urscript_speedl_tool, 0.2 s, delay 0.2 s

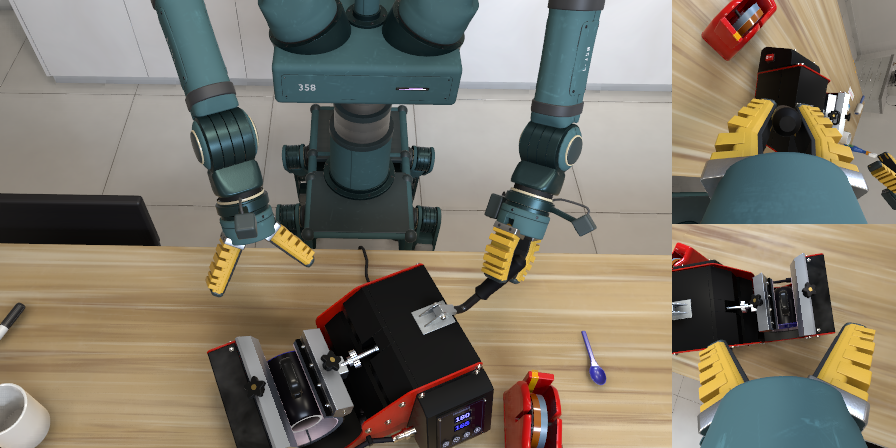R -99 694 414, 21 80 -57, -92 -3 -39, 87. L 248 746 455, -29 68 -67, -72 -62 -31, 18. Camera 1735, 0 81 59, 100 0 0

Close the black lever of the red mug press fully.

speedl(in_tool([0.000, 0.000, 0.000, 0.00, 0.00, 0.00]), a=5) # right
rq_move(0) # right
speedl(in_tool([0.010, 0.054, -0.019, 0.50, 0.00, 0.30]), a=5) # left
rq_move(244) # left
